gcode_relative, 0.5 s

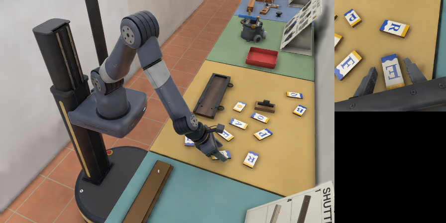R 592 -77 28, 59 30 -75, 46 -89 0, 60. Base. Camera 635 -730 795, -28 69 -67, 93 37 -1

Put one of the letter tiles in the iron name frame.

G91 G1 X0.1 Y0.7 Z-7.8
